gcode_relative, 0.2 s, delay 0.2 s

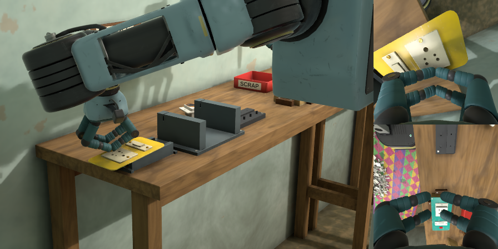R 394 -432 144, 0 0 -100, 100 0 0, 14, tips 19 -15 109, 19 15 109, -19 15 109, -19 -15 110. L 487 137 27, 10 -12 -99, 46 89 -6, 0, tips 19 6 108, 19 -6 109, -19 -5 108, -19 5 108. Base. Camera -313 898 434, 59 -75 -31, -79 -62 0

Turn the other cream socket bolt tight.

T1 G91 G1 X0.0 Y0.0 Z0.0 A0.0 B0.0 C0.0 S13.4
T2 G91 G1 X-8.5 Y-1.8 Z0.5 A0.4 B-1.9 C-25.0 S0.6
T2 M100 (index) 0.0 1.5 -2.0
T2 M100 (middle) 0.0 0.1 -1.0
T2 M100 (ring) 0.0 -0.1 -1.0
